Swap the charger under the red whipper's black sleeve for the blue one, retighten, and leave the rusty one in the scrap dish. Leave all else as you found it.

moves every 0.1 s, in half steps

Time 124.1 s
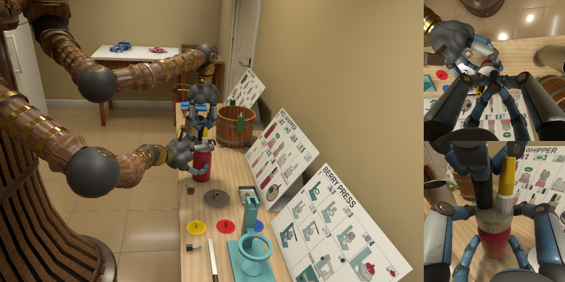C528 R496661528566533567533567434096t500441678i557501678m504557678r444494678e438591388 L496630534500600500428500569024t500521678i521496678m496478678r478504678e418569465

Rt502521494 L498496501500520500500t499481489i472513482m514530481r529487481
Rt502521494i470481489 L496496501500520500500
Rt502521494 Lt499481489i472515481m515530481r528485481
Rt502521494
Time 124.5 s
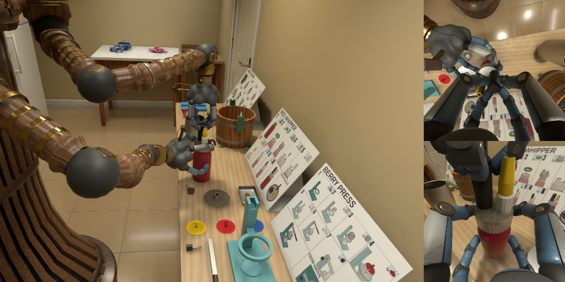C528 R496661528567533567533567433096t500441678i557501677m504557677r444494678e438592388 L496630534500600500433500575023t500521678i521496678m495478678r479504677e418569465

Rt502521494m478472490 Lt499481489i471516481m516530481r528484481
Rt501519495i472486491m483473491r527518491 Lt499483490i472511482m511529482r527488483
Rt501509498i488496497m495488497r512506497 L499496503500498500500t499492496i487507494m504513494r512493494
Rt500499500i500500501m500500501r499500500 L499496503500488500500t500501500i500501500m500500501r500500501
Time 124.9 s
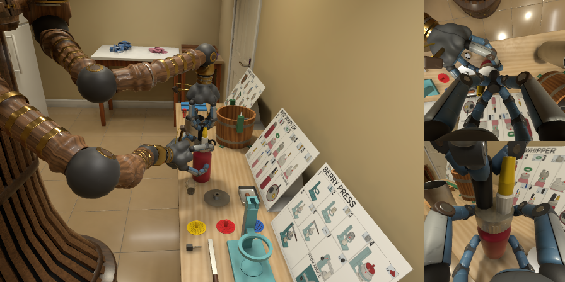C528 R496661528567533567533567433097t500440678i558502677m505556677r444494677e438592388 L496630534500600500431500572025t500521678i522496678m495477678r478504678e418569465

Ri501500500m500501500 L497496503500484500500i501500500m500499500r499500500
Rt500499500i501499500m499502500r498501500 L496498501498482501500t500501499i501500499m501499499r499499499
Rt500499500i501499500m498503500r497502501 L496498501498486501500t500501499i501500499m501498499r499499499
Rt500497500i502499500m498504500r495501500 Lt500503499i503501499m501497499r497499499
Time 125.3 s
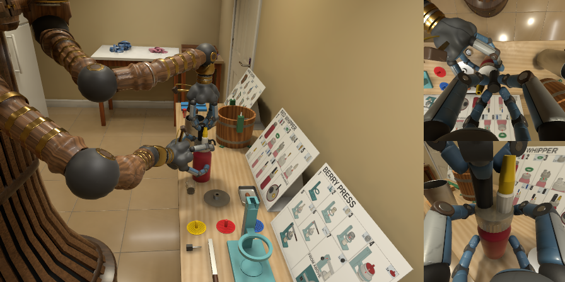C528 R496661528566533568534567434102t500438679i560502678m505559678r441494678e438592388 L496630534500600500423500563030t500524678i524495678m495474678r475504678e418568465

Rt500490500i510498501m496512501r487504501 Lt500508500i508503500m503492500r492498500
Rt500483500i519498501m496517501r482505501 Lt500507501m503494501r493497501
Rt500484500i517499501m497517501r483504501 L499500503t500505501i505503501m503496501r495497501
Rt500492500r490503500 Lt500502501m502499501
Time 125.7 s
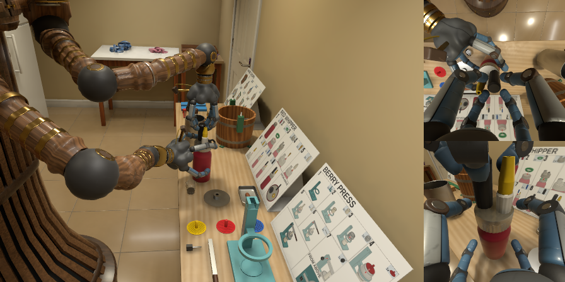C528 R496661528566532568535567434134t500422679i576500679m501575679r425498679e438592388 L496630534500600500423500564043t500531678i531499678m498468678r469501678e418568465

Rm499505500 Li501501501
hold
R496496500 L496496501m501500500
R488494492 L496484501
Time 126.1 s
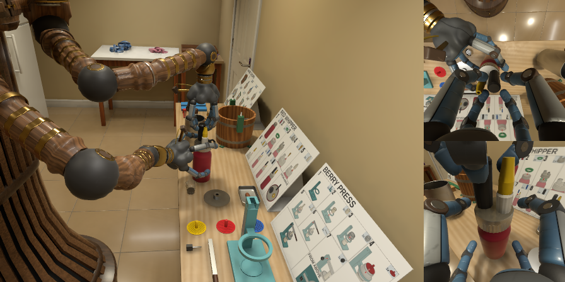C528 R496661528566532568535567434140t500420679i580500679m500580679r421500679e438592387 L496630534500600500423500564045t500532679i532499679m499468679r468500678e418568465

R478490483 L498470501
R470486473 L498460501e507476501
R462482464 L497452503e506470500
R451476453 L497442503e510468503
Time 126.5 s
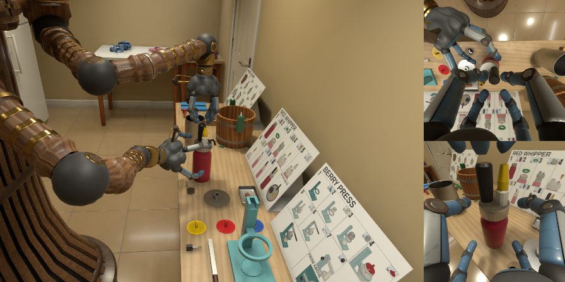C528 R488657520566532568535567434140t500420679i580500679m500580679r421500679e435590380 L496620534500600500423500564045t500532679i532499679m500468679r468500678e419563464

R442474446 L499434503e510470504
R440470440 L499432503500500500500e510446503
R438472441 L497432503e506424500
R444476447 L496436501e506438504
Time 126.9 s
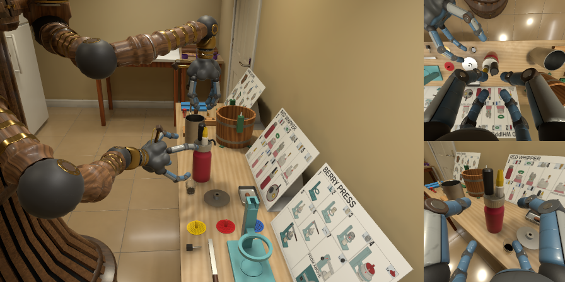C528 R475651506566532568535567434140t500420679i580500679m500580679r421500679e428586366 L495604534500600499423501564045t500532679i532499679m500468679r468500678e420551464

R457480461 L499448503e507466506
R477490481 L500474504e507488506
L500494504
hold
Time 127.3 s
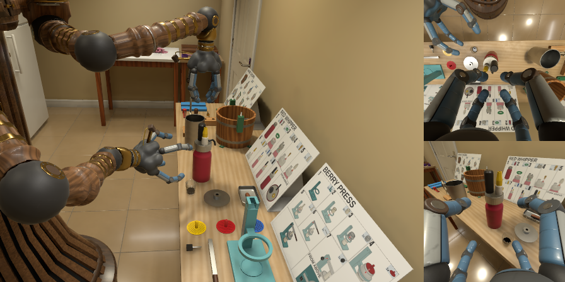C528 R471649502566532568535567434140t500420679i580500679m500580679r421500679e424584360 L496600534500600500423500564045t500532679i532499679m500468679r468500678e420546465

hold
hold
hold
hold
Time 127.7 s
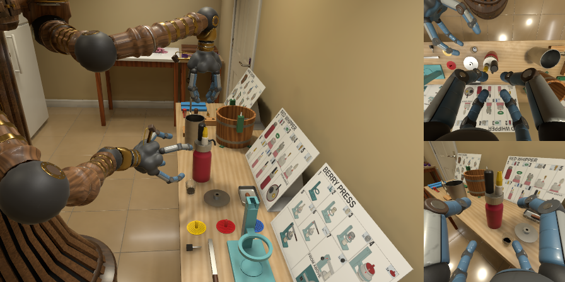C528 R471649502566532568535567434140t500420679i580500679m500580679r421500679e424584360 L496600534500600500423500564045t500532679i532499679m500468679r468500678e420546465

hold
hold
hold
hold
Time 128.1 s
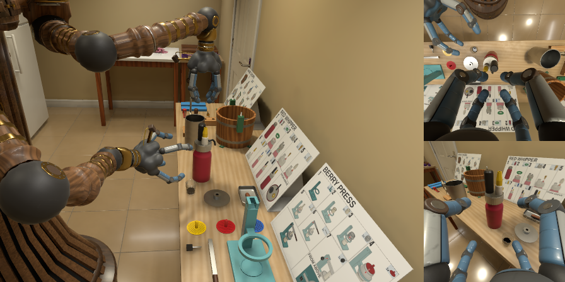C528 R471649502566532568535567434140t500420679i580500679m500580679r421500679e424584360 L496600534500600500423500564045t500532679i532499679m500468679r468500678e420546465

hold
hold
hold
hold
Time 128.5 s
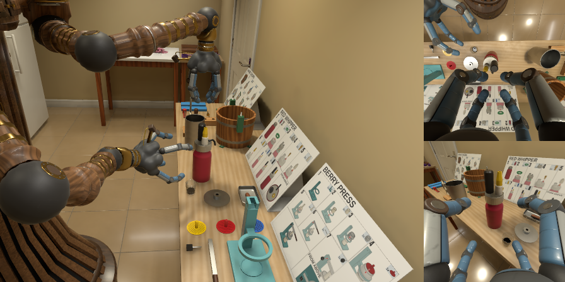C528 R471649502566532568535567434140t500420679i580500679m500580679r421500679e424584360 L496600534500600500423500564045t500532679i532499679m500468679r468500678e420546465

done
